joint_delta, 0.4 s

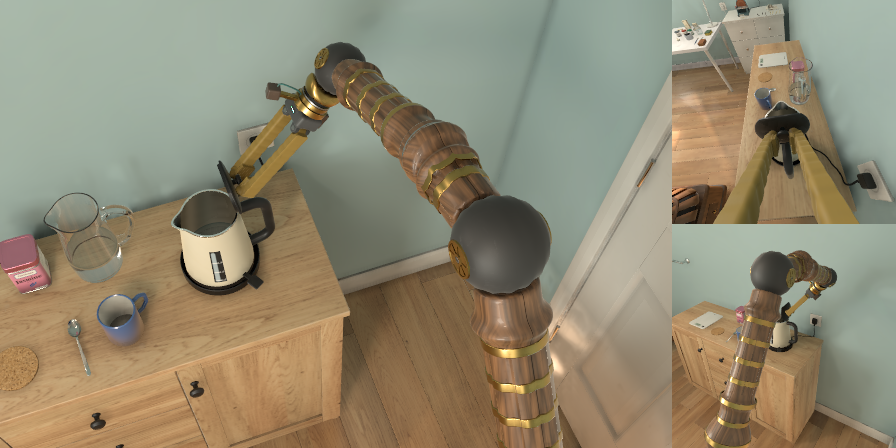R joints -3 30 85 43 70 75, 928 254 287, -1 64 -77, 100 3 1, 21. Camera -8 401 1593, 50 -18 -85, -33 -94 1

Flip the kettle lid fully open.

R503503500512506494539
